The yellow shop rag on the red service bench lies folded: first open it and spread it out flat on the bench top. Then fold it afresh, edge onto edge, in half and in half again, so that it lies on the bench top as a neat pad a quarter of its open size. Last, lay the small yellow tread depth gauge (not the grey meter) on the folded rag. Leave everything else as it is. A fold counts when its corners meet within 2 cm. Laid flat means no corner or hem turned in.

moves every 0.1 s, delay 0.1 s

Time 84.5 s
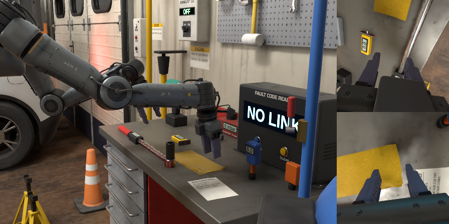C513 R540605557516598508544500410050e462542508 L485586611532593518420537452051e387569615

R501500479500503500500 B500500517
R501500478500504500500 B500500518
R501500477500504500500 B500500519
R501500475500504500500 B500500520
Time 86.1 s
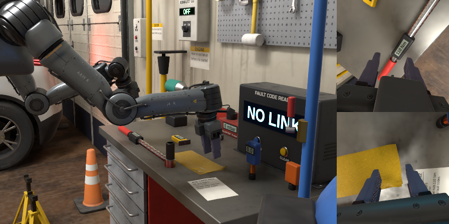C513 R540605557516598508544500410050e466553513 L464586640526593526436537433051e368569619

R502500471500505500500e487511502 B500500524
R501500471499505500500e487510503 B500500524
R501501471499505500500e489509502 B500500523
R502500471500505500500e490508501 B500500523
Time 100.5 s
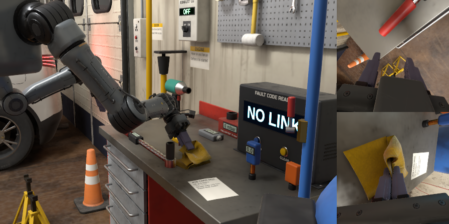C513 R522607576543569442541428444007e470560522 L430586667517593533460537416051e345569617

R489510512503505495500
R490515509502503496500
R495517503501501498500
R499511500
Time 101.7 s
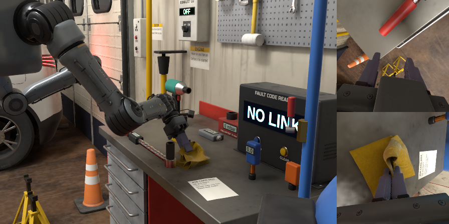C513 R520610577543574448539433437007e468562518 L430586667517593533460537416051e345569616

R518489480513497512500
R519494480513497511500e474515505
R520499478513497511500e475514517
R520506477512498512500e481509526
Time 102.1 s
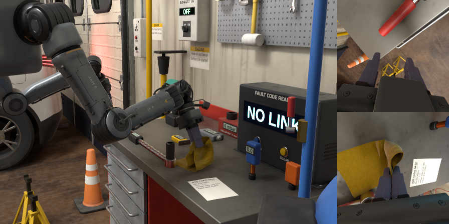C513 R531601566530590469554457428007e458568514 L430586667517593533460537416051e345569616

R522514476512499513500e492502530
R524520475512499513500e505496529
R524524475512499513500e518489525
R522523477512499512500e526484515
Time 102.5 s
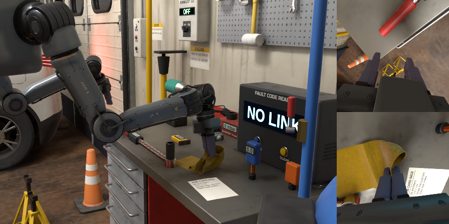C513 R540607555512599488562484423007e454569526 L430586667517593533460537416051e345569617

R513514487508499507500e519488506
R504504496
hold
hold
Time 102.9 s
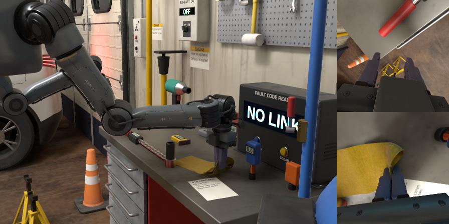C513 R546614549500600500564500423007e462565530 L430586667517593533460537416051e345569617

hold
hold
hold
hold
R501499499
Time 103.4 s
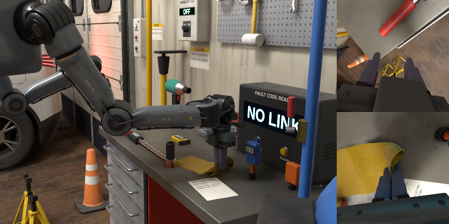C513 R546614549500600500564500423007e462565530 L430586667517593533460537416051e345569617

hold
R500500500
hold
R500500500500500500540
R500500500500500500540
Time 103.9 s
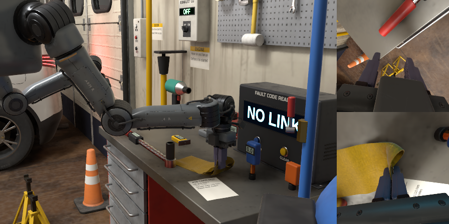C513 R546614549500600500564500423007e462565530 L430586667517593533460537416051e345569617

R500500500500500500540
R500500500500500500540
R500500500500500500531
hold
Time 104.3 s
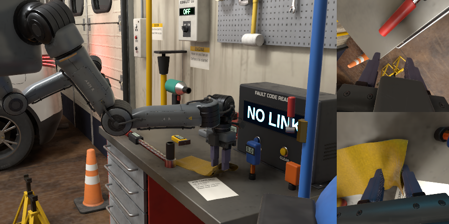C513 R546614549501600500564499423045e462565530 L430586667517593533460537416051e345569617

hold
hold
hold
hold
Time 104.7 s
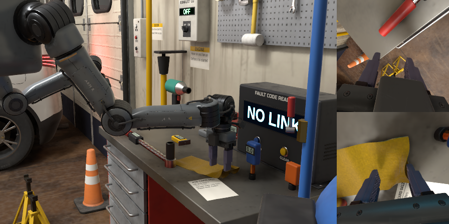C513 R546614549501600500564499423054e462565530 L430586667517593533460537416051e345569617

R500496500
R500490500
R495480506500500500493e500497518
R485470517e493496532
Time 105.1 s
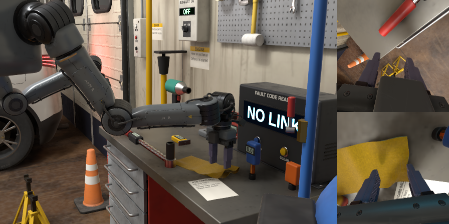C513 R546611549500600500564499423054e462565531 L430586667517593533460537416051e345569617

R476473528501501499500
R469489536501502499500
R465502539501502499500
R465506541501502498500
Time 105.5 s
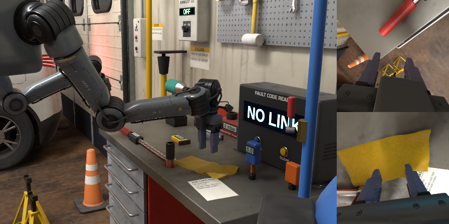C513 R535602562502600501563499422047e455565544 L430586667517593533460537416051e345569617

R465506541501502498500
R465507541501502498500
R473505531501502498500
R487502514
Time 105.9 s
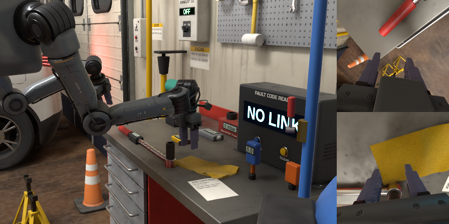C513 R519605580506600502560498420047e442569547 L430586667517593533460537416051e345569617

R498500503501500500500
hold
hold
hold
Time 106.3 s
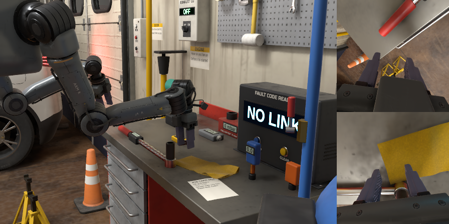C513 R518605582507600503560498420047e439570547 L430586667517593533460537416051e345569617

R496513498496498503500
R492526497493496504500
R493529497495497503500
R496526498
